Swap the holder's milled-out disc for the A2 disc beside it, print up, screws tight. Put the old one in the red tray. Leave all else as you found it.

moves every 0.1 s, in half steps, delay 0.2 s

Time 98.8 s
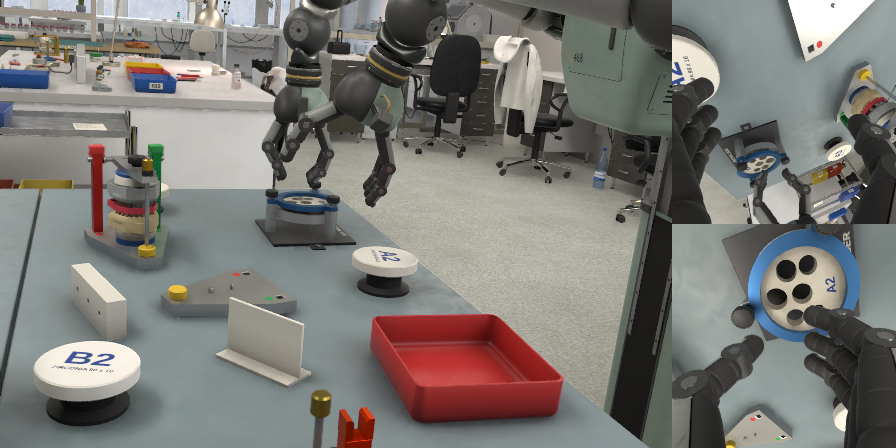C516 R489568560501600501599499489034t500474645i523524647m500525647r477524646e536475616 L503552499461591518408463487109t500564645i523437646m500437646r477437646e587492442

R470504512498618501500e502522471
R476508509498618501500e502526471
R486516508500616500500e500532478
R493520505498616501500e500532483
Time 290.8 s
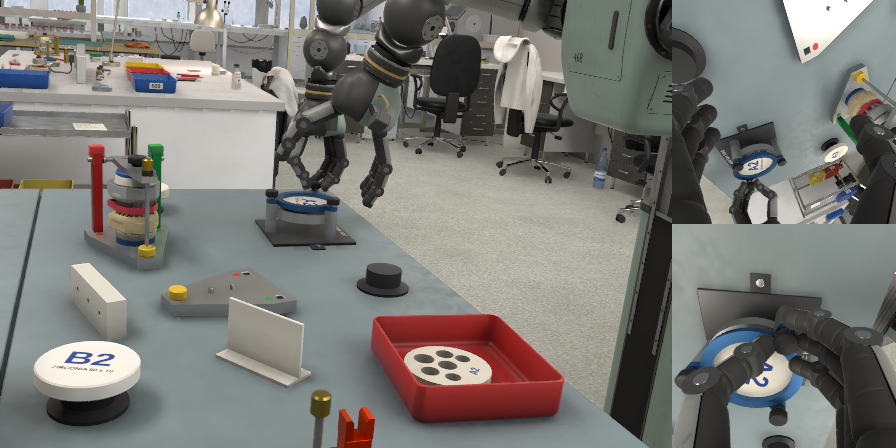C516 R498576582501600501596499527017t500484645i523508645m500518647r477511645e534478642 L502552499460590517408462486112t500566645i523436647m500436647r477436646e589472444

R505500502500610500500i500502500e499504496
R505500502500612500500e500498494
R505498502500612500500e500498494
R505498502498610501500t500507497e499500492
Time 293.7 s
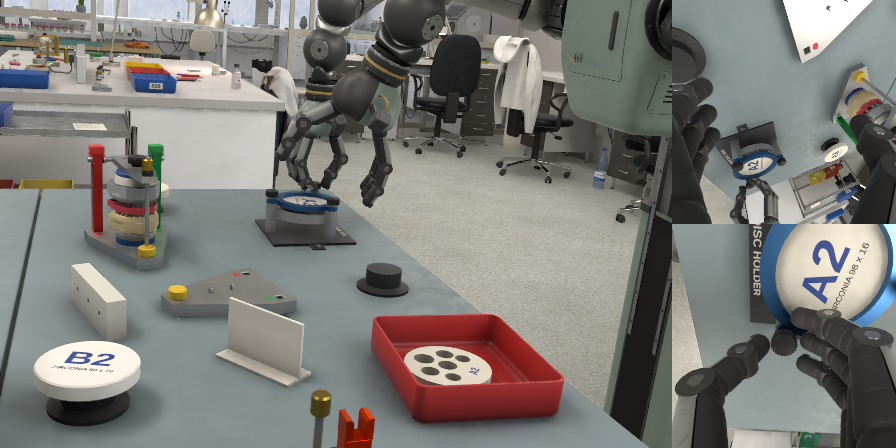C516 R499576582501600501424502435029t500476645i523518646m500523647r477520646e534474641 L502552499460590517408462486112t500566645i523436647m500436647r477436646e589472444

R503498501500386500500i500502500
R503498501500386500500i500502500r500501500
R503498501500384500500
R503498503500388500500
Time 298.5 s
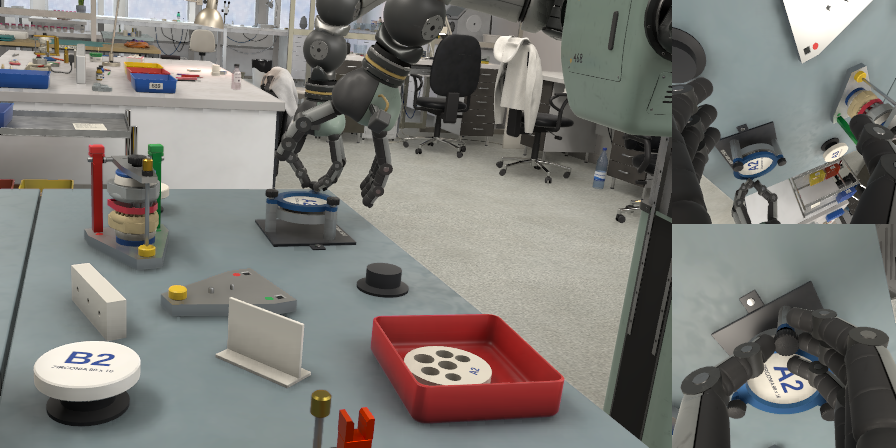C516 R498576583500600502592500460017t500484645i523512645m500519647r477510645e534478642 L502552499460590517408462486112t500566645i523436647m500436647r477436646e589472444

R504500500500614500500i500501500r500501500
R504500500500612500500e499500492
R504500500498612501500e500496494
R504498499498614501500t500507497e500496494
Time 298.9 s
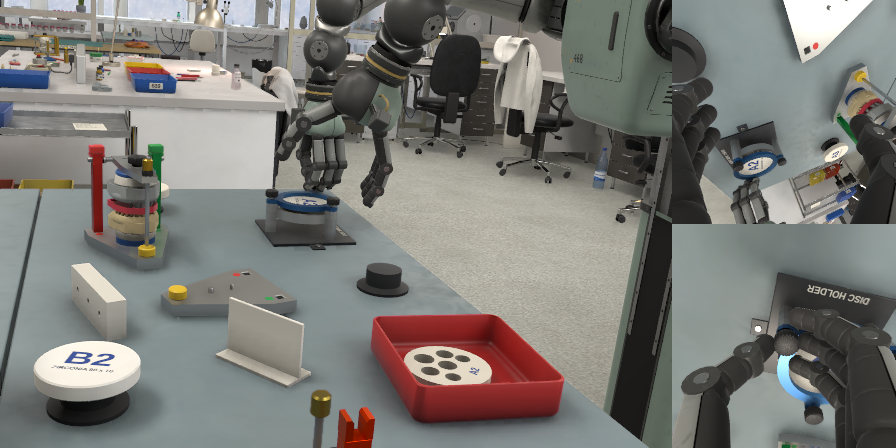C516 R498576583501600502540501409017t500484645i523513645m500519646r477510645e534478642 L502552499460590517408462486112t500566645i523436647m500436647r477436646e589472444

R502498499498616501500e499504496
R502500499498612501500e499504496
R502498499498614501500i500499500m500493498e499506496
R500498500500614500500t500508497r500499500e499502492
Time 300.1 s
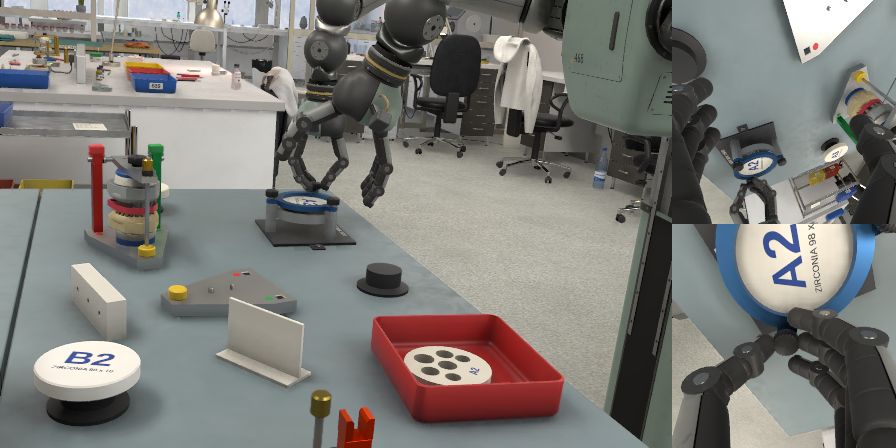C516 R499576582501600501400501503017t500484645i523512645m500518647r477510645e534479643 L502552499460590517408462486112t500566645i523436647m500436647r477436646e589472444

R499498503498496501500t500502500i500501500m500498500r500501500
R499498503498492501500t500500499m500501500
R501498502500488500500t500499500
R501498502500478500500i500501500m500501500r500501500
R501498502500454500500t500499500m500502500e501486491
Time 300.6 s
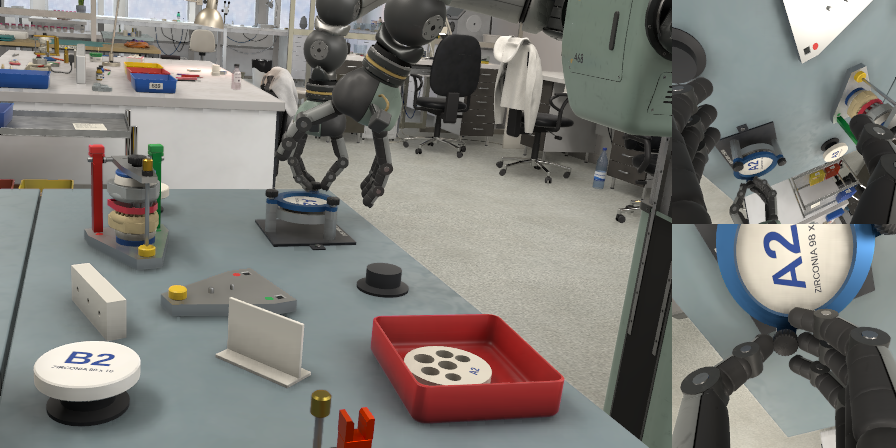C516 R499576582501600501400501500019t500482645i523513645m500519647r477511645e534479643 L502552499460590517408462486112t500566645i523436647m500436647r477436646e589472444

R503498503500428500500t500498500i500503500m500504500r500503500
R503498501501406502500t500494500i500507501m500506500r500509501
R503500501500394500500t500493499i500508501m500504500r500510501e504474483
R503498501500388500500t500495500m500501500
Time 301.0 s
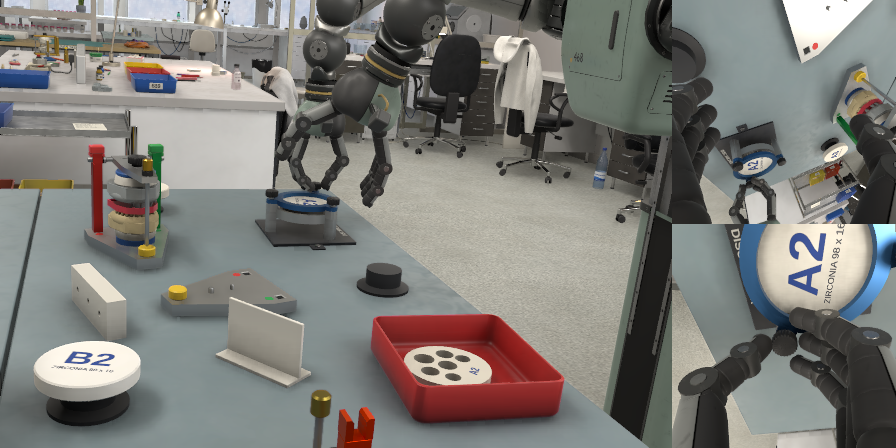C516 R499576582501600501408502460024t500480645i523515645m500522647r477512645e534476642 L502552499460590517408462486112t500566645i523436647m500436647r477436646e589472444

R503496501500388500500t500498500m500499500r500505501
R503498501500384500500i500502500e505474481
R503498501500384500500
R503498501500386500500m500499500r500501500e503486486
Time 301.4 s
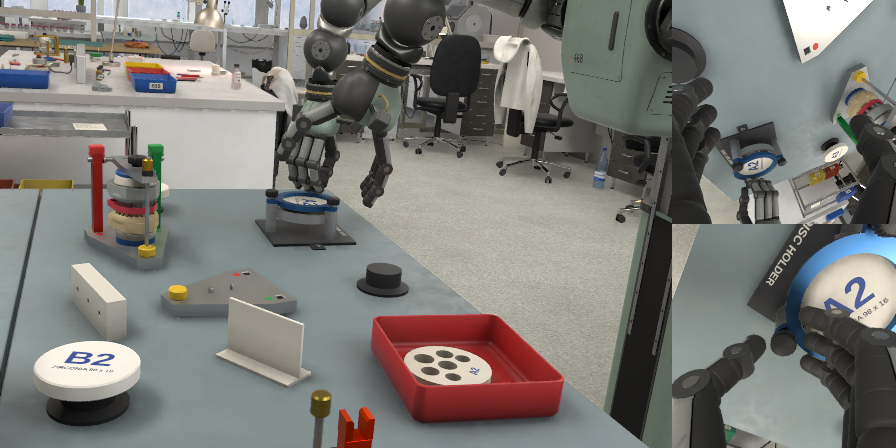C516 R499576582501600501469502405031t500475645i523521646m500524647r477521647e535469638 L502552499460590517408462486112t500566645i523436647m500436647r477436646e589472444

R501498502500386500500e500498494
R501498504500384500500e499502496
R501498504500386500500e499502496
R503500503500386500500e500500494
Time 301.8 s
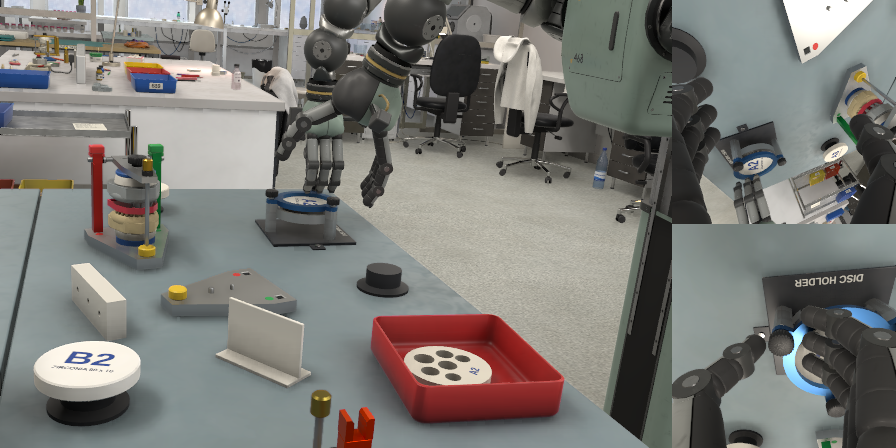C516 R499576582501600501552501414030t500475645i523522646m500523647r477523647e536467637 L502552499460590517408462486112t500566645i523436647m500436647r477436646e589472444

R503498501500386500500e499504496
R503498501500386500500e499504496
R501498502500386500500e500500494
R503500501501386502500e499504498
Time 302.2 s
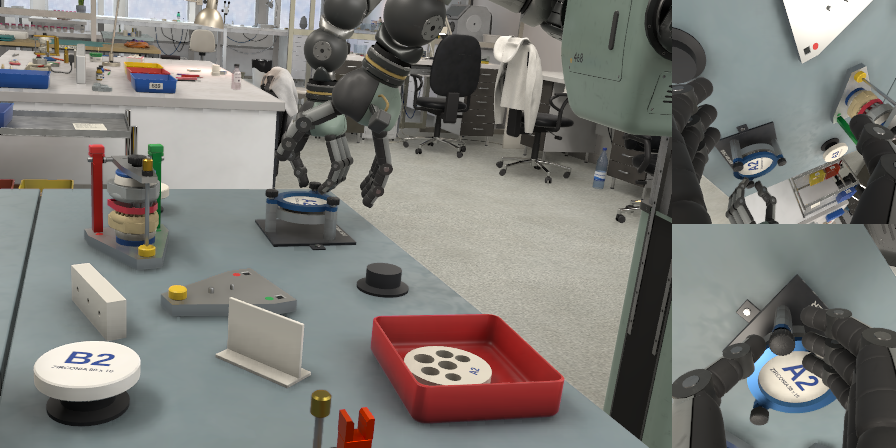C516 R499576582501600501599499483030t500475645i523522646m500523647r477523647e536467637 L502552499460590517408462486112t500566645i523436647m500436647r477436646e589472444

R503498501501386502500e499502498
R503498503500388500500e499502498
R501498502500386500500e499502498
R501500502500386500500
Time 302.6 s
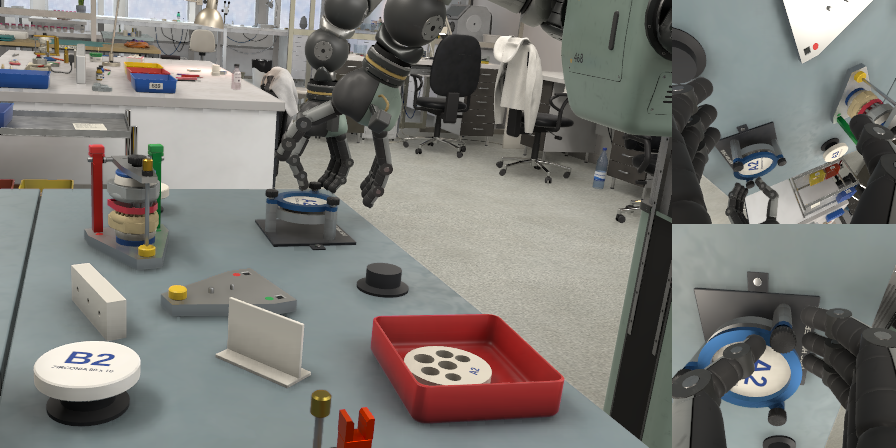C516 R499576582500600501577499564030t500475645i523522646m500523647r477523647e536466637 L502552499460590517408462486112t500566645i523436647m500436647r477436646e589472444

R501498502500386500500e500500496
R503498503500386500500e498508501
R503500503500388500500e498506501
R503498503500386500500e499502496
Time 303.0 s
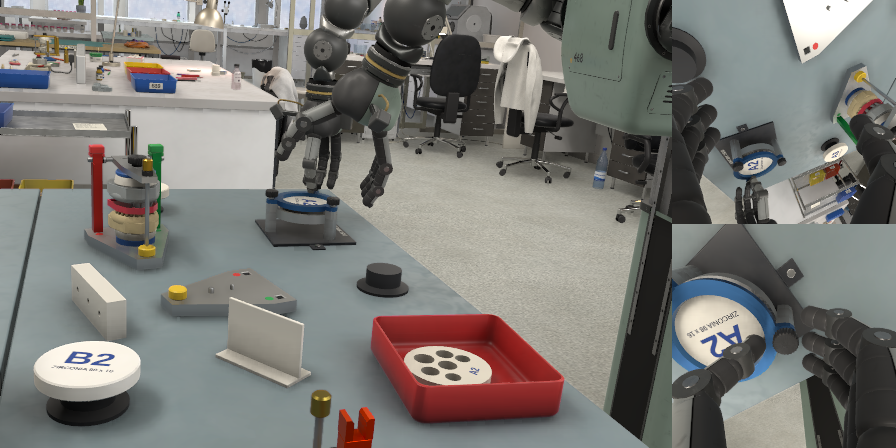C516 R499576582501600501492499600030t500475645i523522646m500523647r477523647e536466637 L502552499460590517408462486112t500566645i523436647m500436647r477436646e589472444

R503498501500386500500
R503498501500384500500
R503498501500394500500
R503498501500434500500
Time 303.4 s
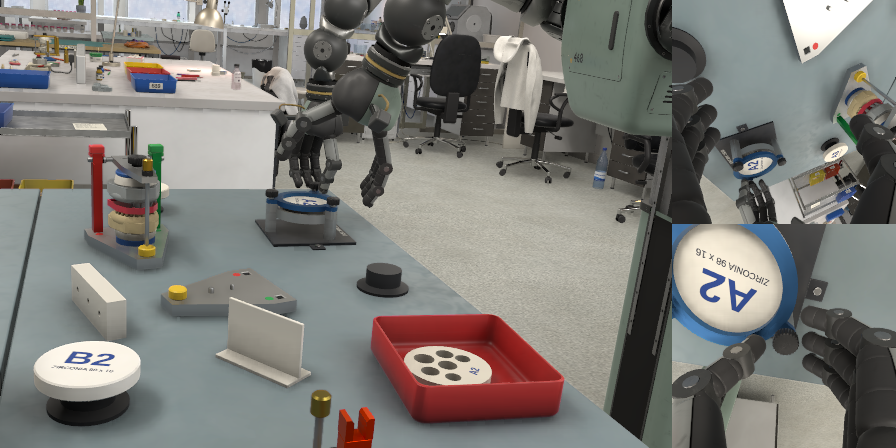C516 R499576582501600501426500567030t500475645i523522646m500523647r477523647e537463635 L502552499460590517408462486112t500566645i523436647m500436647r477436646e589472444

R501498504500476500500
R501498504
hold
Rt500502500i500499501m500498500r500498500
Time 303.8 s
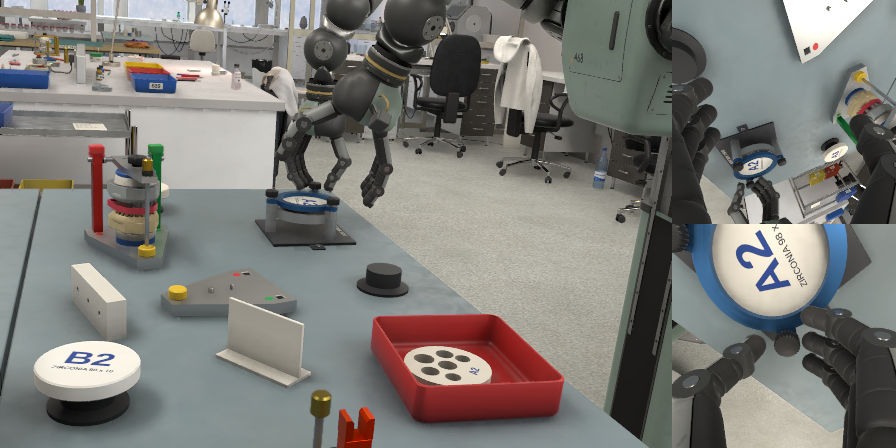C516 R499576582501600501405501532030t500475645i523522646m500523647r477523647e538461633 L502552499460590517408462486112t500566645i523436647m500436647r477436646e589472444

R503498501498502501500t500505500i500496501m500495500r500495500
R501500502498506501500t500505500i500496500m500495500r500495500
R501500504501512502500t500505500i500494500m500495500r500495500
R501498504501522502500t500505500i500494500m500499500r500495500
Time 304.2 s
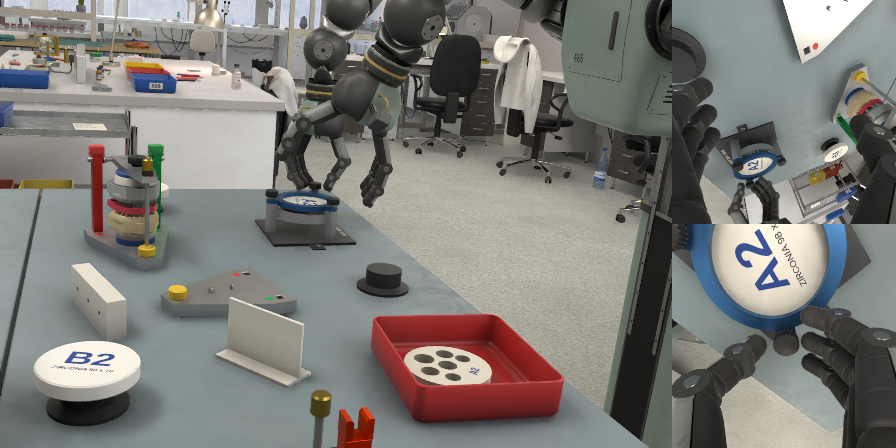C516 R499576582501600500406501533025t500478645i523521647m500520647r477520647e538461634 L502552499460590517408462486112t500566645i523436647m500436647r477436646e589472444

R501498504500546500500t500503499i500498499m500498499r500498499
R501500504500570500500t500510496i500496498m500494498r500495498
R501500504500590500500t500515493i500494497m500490497r500493497
R501498502498606501500t500515493
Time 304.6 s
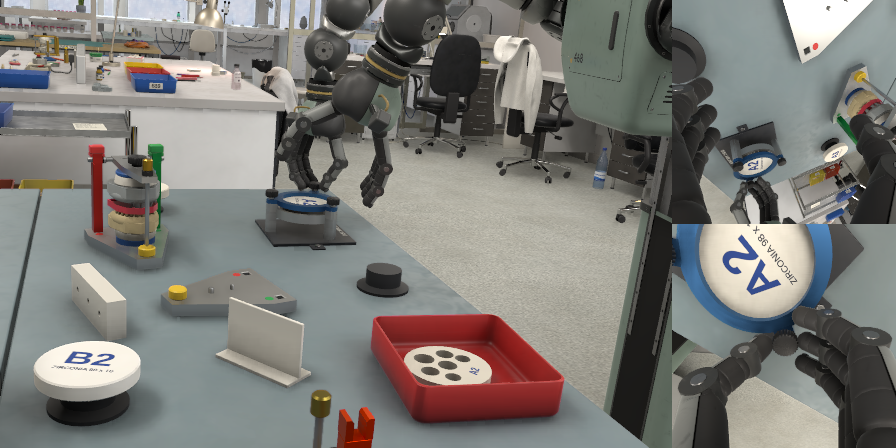C516 R498576582501600501418500557019t500482645i523515646m500518647r477515646e537464636 L502552499460590517408462486112t500566645i523436647m500436647r477436646e589472444

R501498504498614501500t500515493i500495498m500489496r500495498
R501498504500614500500t500516494i500495499m500487496r500496499
R502498506500616500500t500515494i500497499
R502498506500616500500
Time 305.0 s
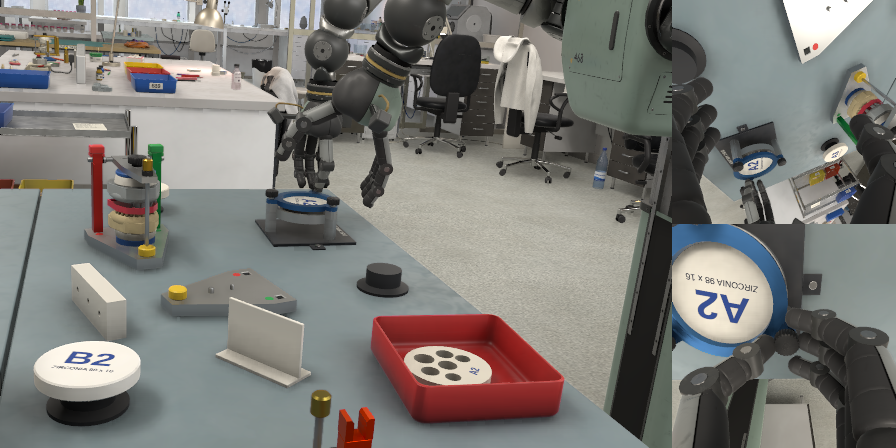C516 R499576582500600501493499600016t500485644i523509644m500518647r477508644e535470639 L502552499460590517408462486112t500566645i523436647m500436647r477436646e589472444

R502498506500612500500t500514494
R502498506500614500500t500512496i500501501r500501501
R504498505500616500500t500510496m500488497e497518503
R506500504498612501500t500509496i500502501m500489497r500502501e499504496
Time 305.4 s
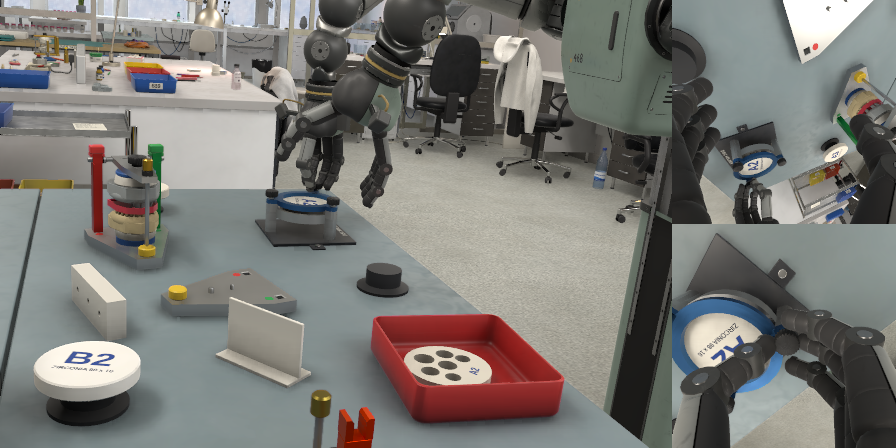C516 R498576582500600501563499577016t500485644i523507643m500518647r477507643e534477642 L502552499460590517408462486112t500566645i523436647m500436647r477436646e589472444

R506500504500614500500t500508497i500502501m500491498r500502501e499504498
R506498504500614500500t500507497i500503501m500492498r500503501e499506496
R505500502500614500500e500498494
R505500502498614501500t500506498e499500492
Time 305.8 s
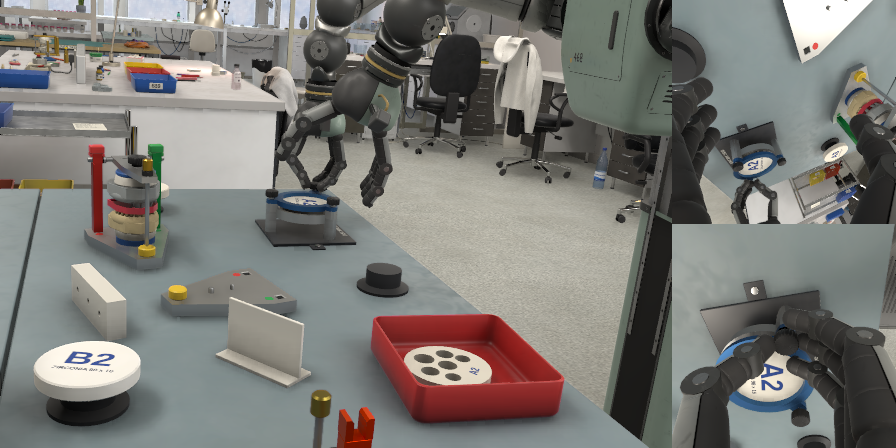C516 R498576582500600502600500503017t500484644i523509644m500518647r477509645e534478642 L502552499460590517408462486112t500566645i523436647m500436647r477436646e589472444

R505500502498612501500e500500494
R505500502498612501500
R504500500500614500500e499506496
R503500501499614498500e498502490
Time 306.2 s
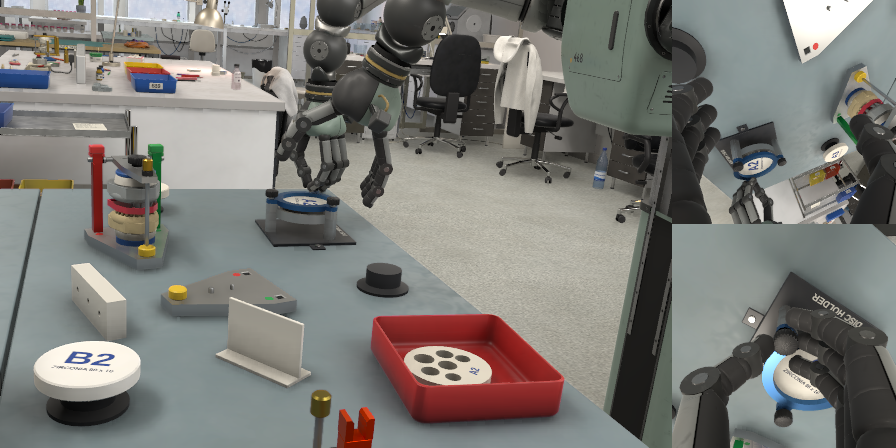C516 R498576583500600501568501426017t500483645i523511645m500518647r477510645e534478642 L502552499460590517408462486112t500566645i523436647m500436647r477436646e589472444

R503498501498612501500e500496494
R503500501498616501500
R503500501500616500500e499504498
R503500501500614500500e499500492
